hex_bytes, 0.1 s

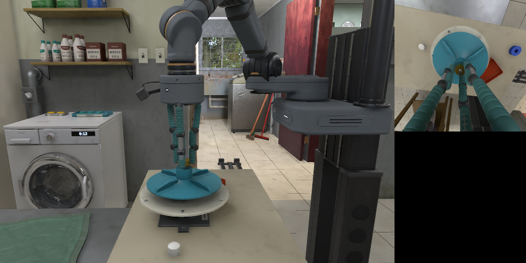R -34 210 625, 1 100 0, -79 0 61, 27. Camera 350, 0 22 98, 100 1 0

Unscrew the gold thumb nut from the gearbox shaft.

7FF8068017FE8007C6FFE
